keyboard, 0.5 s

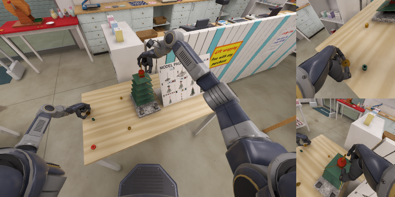R -30 395 518, -30 93 -23, -60 0 80, 31, tips 16 15 107, 16 78 108, 6 43 74, -10 40 66, -22 39 59. L -420 670 383, 34 94 -5, -14 0 -99, 13, tips 17 -26 107, 17 -65 108, 6 -44 67, -10 -40 60, -21 -39 55. Base. Camera 679, 0 79 61, 100 0 0

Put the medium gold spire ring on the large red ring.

R> a5 r70 s31 e8 l1 L> d53 r77 w23 e4 x13 thumb 0 -1 -1 index 1 1 0 middle 0 0 -3 ring 0 -1 -1 little -1 -1 -2
